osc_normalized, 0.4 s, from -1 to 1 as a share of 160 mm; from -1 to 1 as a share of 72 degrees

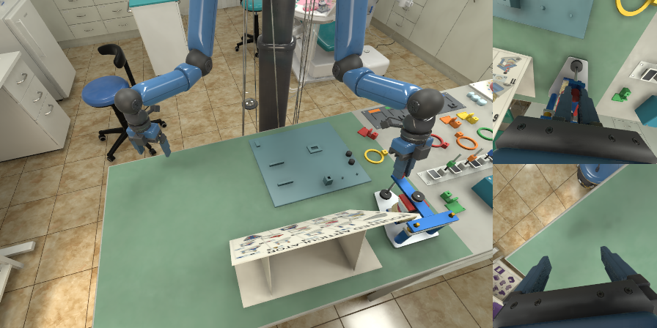R 492 -396 107, 0 0 -100, 0 100 0, 94. L 516 435 144, 25 11 -96, -45 89 -1, 16. Base. Camera 1016 54 761, -61 -13 -79, -15 99 -4

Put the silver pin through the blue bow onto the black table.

[0.000, 0.000, 0.002, 0.000, 0.000, 0.000, -1.00, 0.002, 0.000, -0.016, -0.002, 0.001, 0.000, 0.80, 0.000, 0.000, 0.000]
